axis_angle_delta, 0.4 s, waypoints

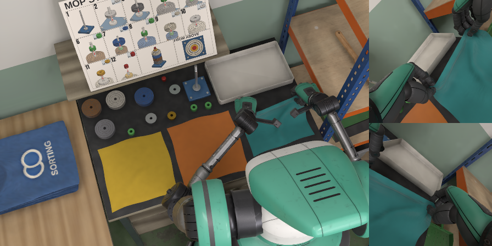R 502 -197 78, 8 1 -100, 98 20 8, 0, tips 19 56 118, 21 69 125, 4 54 125, -13 58 121, -28 60 110. L 474 -8 77, 7 -2 -100, -97 24 -7, 0, tips 16 -44 123, 22 -56 127, 4 -57 124, -12 -50 122, -28 -52 109. Base. Camera -261 254 1709, 41 -1 -91, -12 -99 -4

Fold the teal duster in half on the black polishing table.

right position: 1.6 0.2 -1.1; rotation: -0.15 0.99 0.01 3.0; thumb: 0.1 1.8 -1.1; index: 0.0 -1.6 -0.4; middle: 0.1 -1.0 -0.5; ring: 0.0 0.0 0.0; little: 0.0 0.0 0.0
left position: 1.6 0.2 -1.0; rotation: 0.09 1.00 0.01 2.8; thumb: 0.4 -3.0 -1.7; index: -0.3 2.5 -1.1; middle: 0.0 0.7 -0.3; ring: 0.0 0.0 0.0; little: 0.0 0.0 0.0
base: 0.0 0.0 0.0
